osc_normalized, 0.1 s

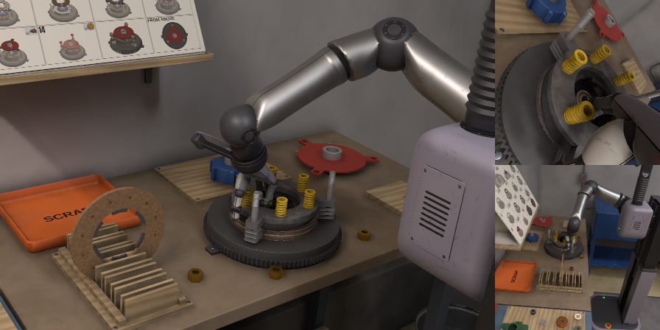R 456 69 79, -4 19 -98, 24 -95 -20, 61, tips 12 5 104, 20 79 105, 5 78 105, -8 34 55. Base. Camera -399 767 676, 71 -57 -41, -60 -80 8

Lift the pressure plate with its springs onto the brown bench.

[-0.001, -0.003, 0.013, 0.043, 0.008, 0.004, -0.13, 0.000, 0.000, 0.000, -0.002, -0.007, 0.001, 0.000, -0.007, 0.001, 0.000, 0.000, 0.000, 0.000, 0.000, 0.000]
